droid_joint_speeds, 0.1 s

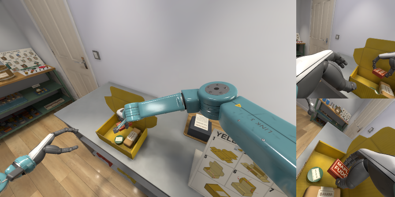R joints 90 2 -109 86 45 -51 73, 488 116 128, 7 4 -100, 83 55 8, 45, tips 16 15 124, 21 75 125, 4 74 125. L joints -30 32 27 122 90 -35 7, 382 326 162, 42 -74 -52, -91 -34 -24, 62, tips 15 -9 125, 21 -86 125, 4 -85 125. Torso joints 385. Base. Camera 129 -4 602, 77 -4 -64, -5 -100 0

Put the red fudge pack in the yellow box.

[-0.53, -0.34, 0.27, -0.98, 0.10, 0.35, -0.93, 0.68, 0.000, 0.000, 0.000, 0.000, 0.000, 0.000, 0.000, 0.000, 0.000, 0.00, 0.01, 0.00, 0.01, -0.02, 0.00, 0.03, 0.36, 0.000, 0.000, 0.000, 0.000, 0.000, 0.000, 0.000, 0.000, 0.000, -0.003, 0.000, 0.000, 0.00]
